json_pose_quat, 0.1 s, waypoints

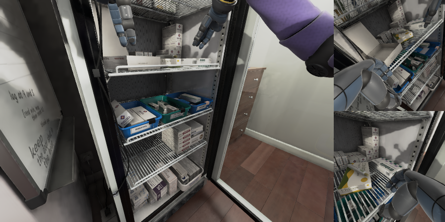R 581 -449 1084, 49 23 -84, 41 -91 -1, 42, tips 17 11 105, 26 69 106, 7 69 106. L 506 -155 1067, -4 -18 -98, -97 24 -1, 49, tips 16 -8 106, 26 -72 107, 7 -72 107. Camera 242 -56 1023, 74 -54 -40, -59 -81 0
{"right": {"position": [0.581, -0.449, 1.084], "rotation": [0.065, -0.938, -0.202, -0.275], "gripper": 0.042, "thumb": [0.017, 0.011, 0.105], "index": [0.026, 0.069, 0.106], "middle": [0.007, 0.069, 0.106]}, "left": {"position": [0.506, -0.155, 1.067], "rotation": [0.071, 0.612, -0.786, 0.060], "gripper": 0.049, "thumb": [0.016, -0.008, 0.106], "index": [0.026, -0.072, 0.107], "middle": [0.007, -0.072, 0.107]}}

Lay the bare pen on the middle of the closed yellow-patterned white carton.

{"done": true}
